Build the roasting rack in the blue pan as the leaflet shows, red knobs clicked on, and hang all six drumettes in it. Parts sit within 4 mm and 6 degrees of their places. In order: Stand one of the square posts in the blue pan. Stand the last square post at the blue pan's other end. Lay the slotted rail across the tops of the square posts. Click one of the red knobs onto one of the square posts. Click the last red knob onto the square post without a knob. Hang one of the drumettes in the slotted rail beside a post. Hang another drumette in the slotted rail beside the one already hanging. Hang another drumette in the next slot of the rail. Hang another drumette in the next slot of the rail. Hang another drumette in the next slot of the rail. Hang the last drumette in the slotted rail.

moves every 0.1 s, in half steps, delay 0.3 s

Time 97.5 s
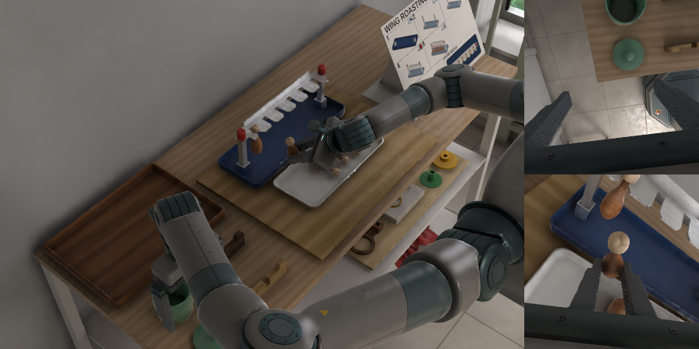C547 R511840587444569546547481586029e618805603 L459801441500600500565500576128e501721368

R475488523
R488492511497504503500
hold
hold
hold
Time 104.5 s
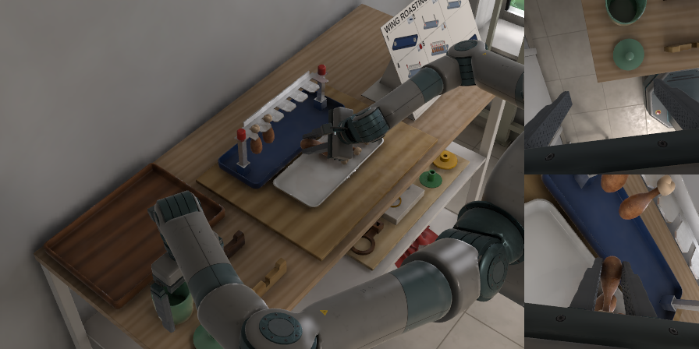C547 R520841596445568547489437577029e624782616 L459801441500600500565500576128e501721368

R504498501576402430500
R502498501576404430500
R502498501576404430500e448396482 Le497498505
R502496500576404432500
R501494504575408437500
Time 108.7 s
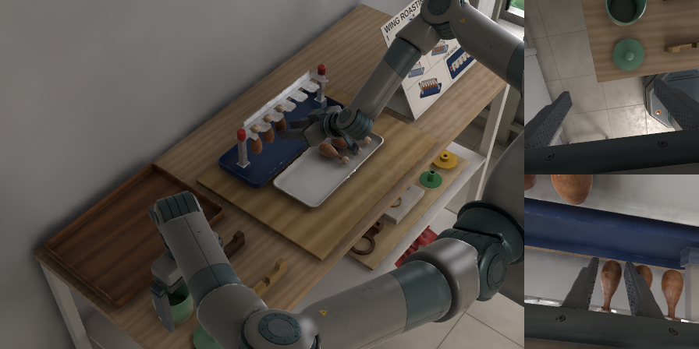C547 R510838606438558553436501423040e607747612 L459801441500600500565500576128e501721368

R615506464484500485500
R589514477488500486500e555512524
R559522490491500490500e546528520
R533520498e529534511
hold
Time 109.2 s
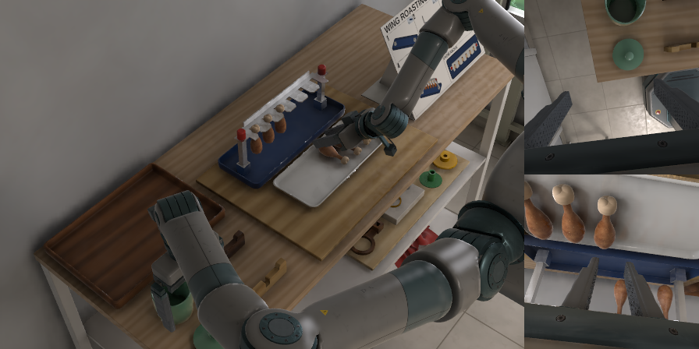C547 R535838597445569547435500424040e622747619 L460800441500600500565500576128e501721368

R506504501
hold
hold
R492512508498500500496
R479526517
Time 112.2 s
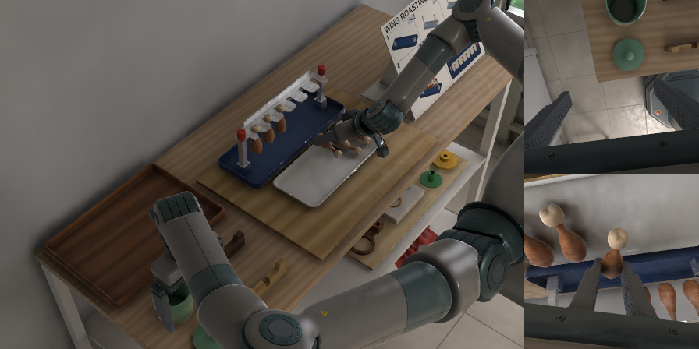C547 R530844604446571545418468453029e628761621 L459801441500600500565500576128e501721368

R504498501425600565500e533588490
R504498501425600565500
R502498501423600566500
R502500501423600566500
R502498501425600565500
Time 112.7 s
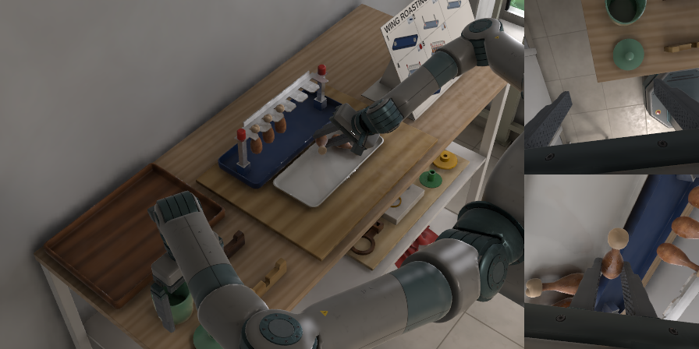C547 R530844604446571546441430540029e636780620 L459801441500600500565500576128e501721367

R504498501425600565500e519584469
R504498499425600565500
R499494504429596564500
R478478522444578557500
R455458542464556548500
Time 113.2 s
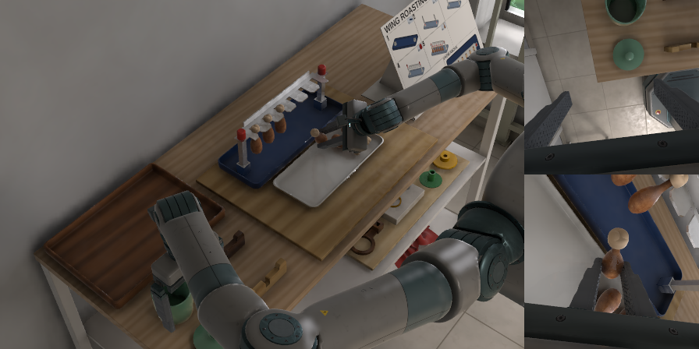C547 R531844604446571545521459589029e641798615 L459800441500600500565500576128e501721368

R443454553480536536500
R444462549490522527500
R465478533
R483488516
R498494507501502504500
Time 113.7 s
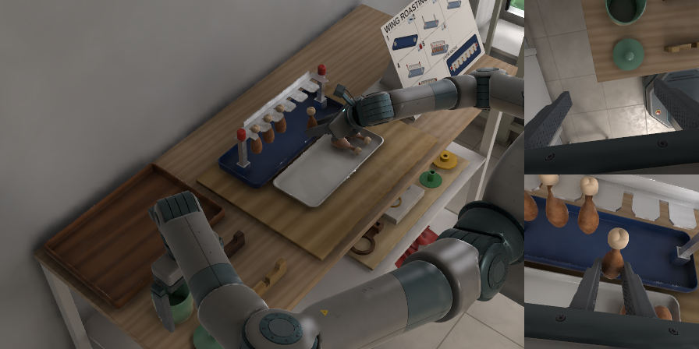C547 R522837612443566548563498578029e639807610 L459801441500600500565500576128e501721368

Re499494502
hold
hold
hold
R493496506500500502500
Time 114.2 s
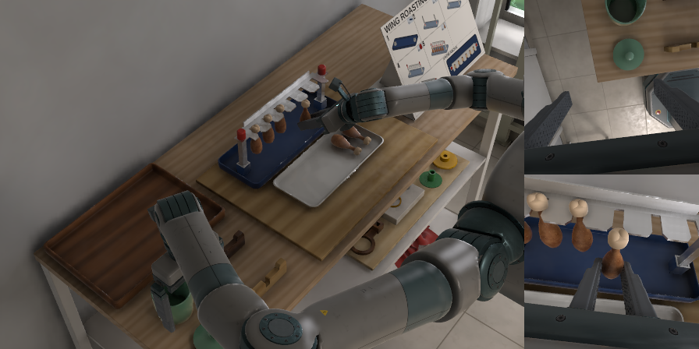C547 R520836614441564550565500576029e638806610 L460800441500600500565500576128e501721368

R484494512501500504500
R472496521
R468498528
R464500531
R468502530
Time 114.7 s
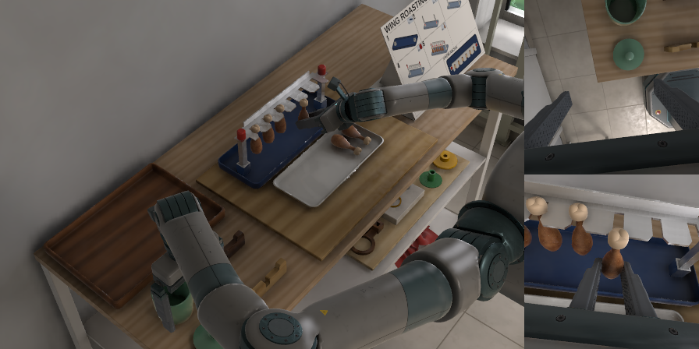C547 R517836616441563550565501576029e637806610 L460801441500600500565500576128e501721368

R478506522
R489508513
hold
hold
hold
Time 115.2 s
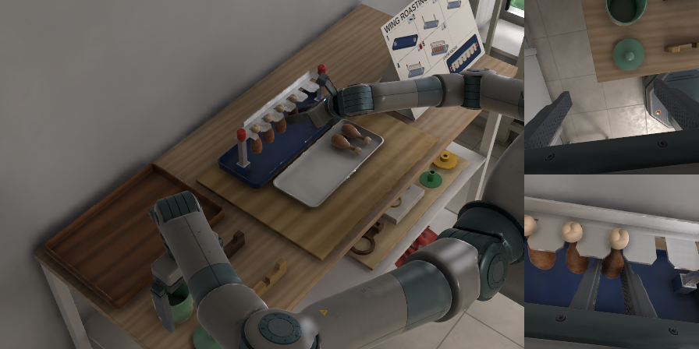C547 R511837621441563550565501576029e633805609 L459801441500600500565500576128e501721368

R504500499500500502511
hold
hold
hold
hold
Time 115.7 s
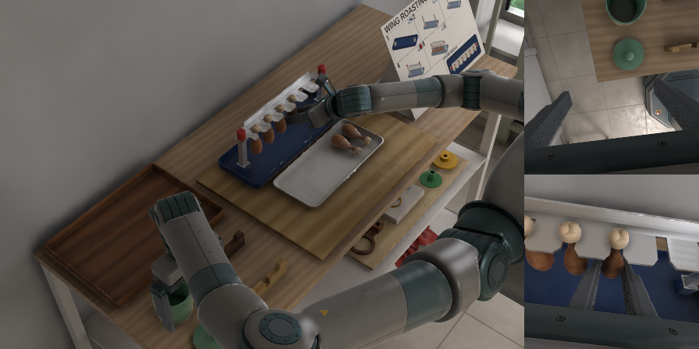C547 R511838621440563550565501576040e633806609 L459801441500600500565500576128e501721368

hold
R505498497
R524498482500498498500
R551498465
R583496453497498495500
R605496448494498493500e568498519
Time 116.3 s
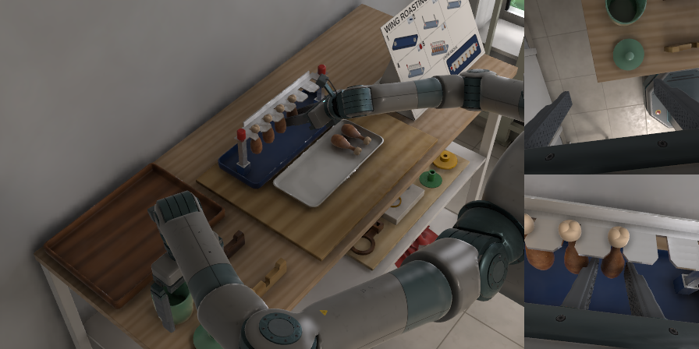C547 R511838620440563550565501576040e634806609 L459801441500600500565500576128e501721368

R619496449494496491500e579492522
R624500452493496489500e583490521
R625502454493496489500e584490517
R618506459491496490500e581490513
R592516472e565492507
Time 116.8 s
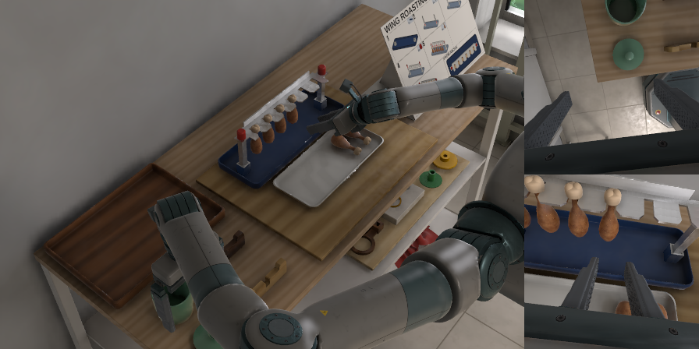C547 R532837610442567547563500578040e648806612 L460801441500600500565500576128e501721368

R561524487494498493500
R532522496
hold
hold
hold
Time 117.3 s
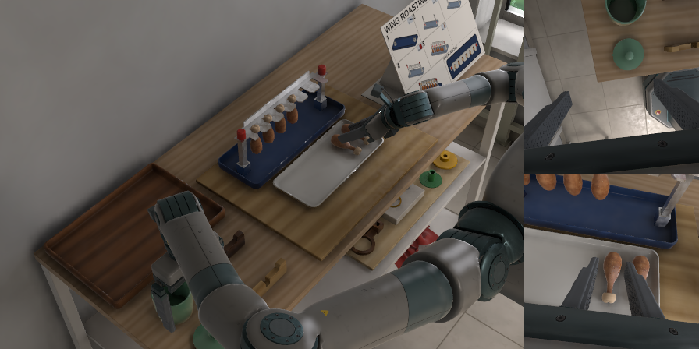C547 R549841605445572542561500579040e661805614 L460800441500600500565500576128e501721368

hold
R492512508500502500500
R480526519
R471538525
R471540525
R474536521
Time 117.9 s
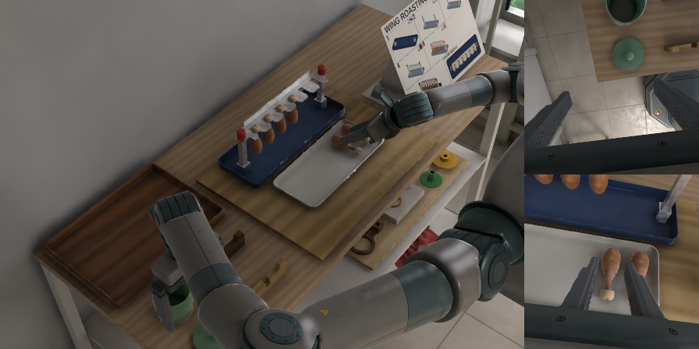C547 R548843606445572543562500579040e661805613 L460800441500600500565500576128e501721368

R481528517
R488516511
hold
R500500500500500500500
R502498500
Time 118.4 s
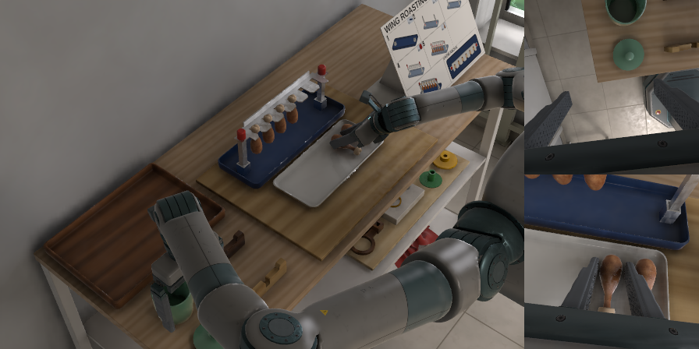C547 R542850610446572543562500579040e658808612 L459801441500600500565500576128e501721368

R502498500
hold
hold
R502498500500500500486
hold
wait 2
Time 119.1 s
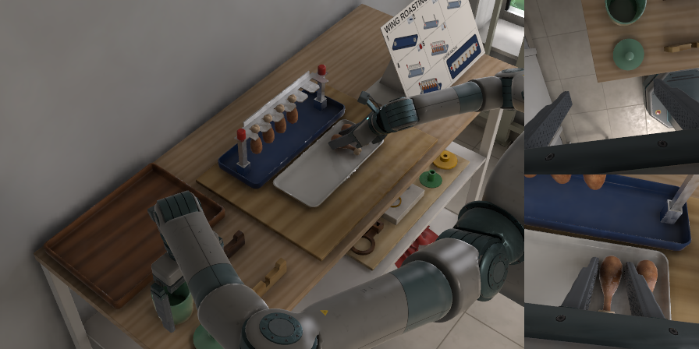C547 R542851610446572543562500579030e658808612 L459801441500600500565500576128e501721368

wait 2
R492472510506496501500
R484448518516486496500
R484448518536460479500
R492470510554432460500e481432533
R499488504569412446500e484422537
R502496501574404441500e484420535
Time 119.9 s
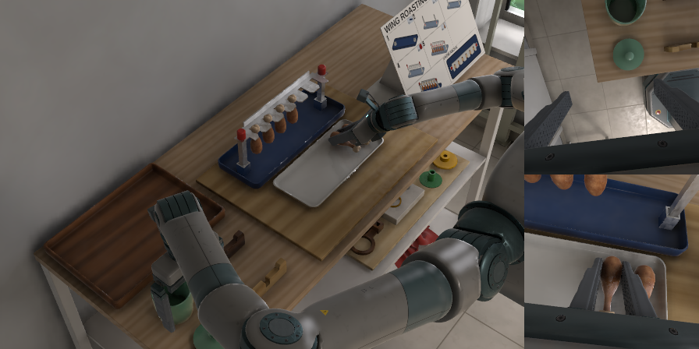C547 R540846612445571544558495581029e656805614 L460801441500600500565500576128e501721368

R504498501576400439500
R504498499577400436500
R504498501577400436500
R504498499577400436500e474422521
R504498501577400436500
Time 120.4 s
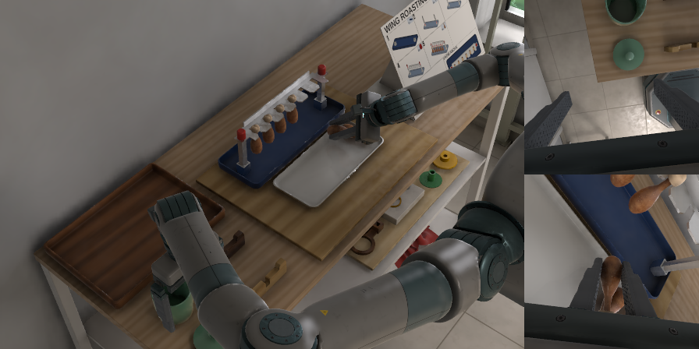C547 R539844613444570544490441580029e653789620 L460801441500600500565500576128e501721368

R502498501578400438500
R502498501577400436500
R502498500577400436500e463420509
R504498499577400436500
R499494504574404441500
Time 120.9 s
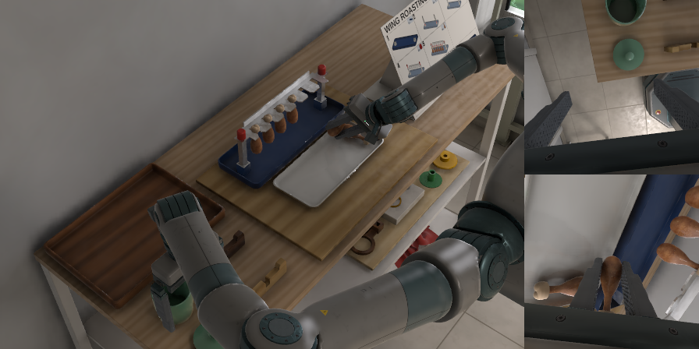C547 R539844613445570544424435507029e648774624 L459801441500600500565500576128e501721368

R476476526565426454500
R451456551553450473500e453436495
R438452558538470487500
R445462554527482493500
R465478535516490496500
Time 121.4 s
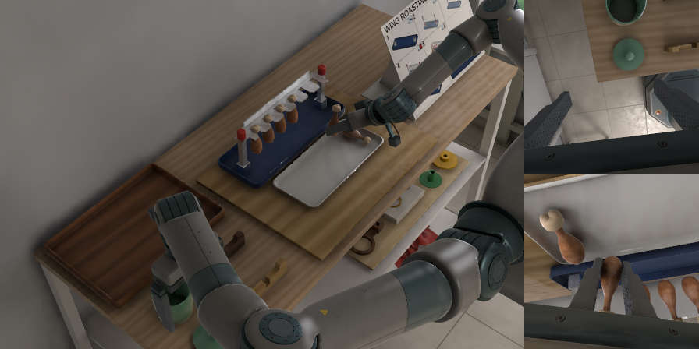C547 R537842615444569545427485433029e640758624 L460801441500600500565500576128e501721368

R484488518
hold
hold
hold
hold
